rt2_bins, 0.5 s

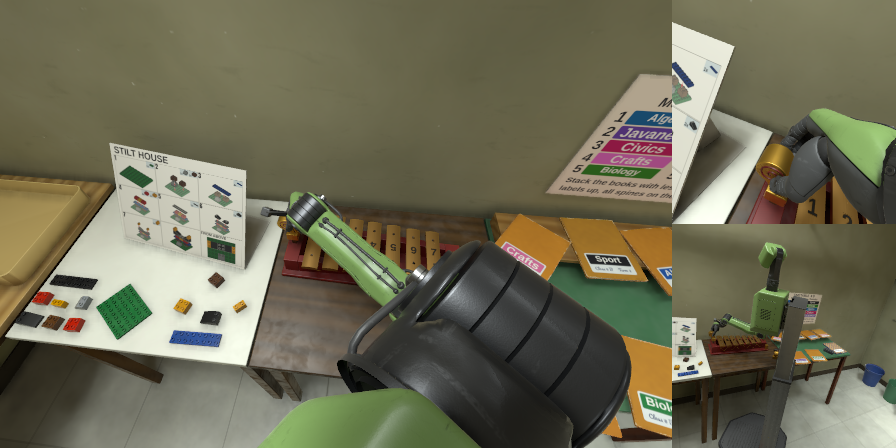R 542 -331 153, 28 19 -94, 62 -78 3, 25, tips 15 26 124, 23 67 125, 4 66 125, -10 43 56. Base. Head -46 53. Camera 102 -54 807, 42 -43 -80, -72 -70 0

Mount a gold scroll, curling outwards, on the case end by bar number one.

0 128 128 107 128 128 128 226 127 128 128 128 128 128 128 128 128 128 128 128 128 128 128 128 128
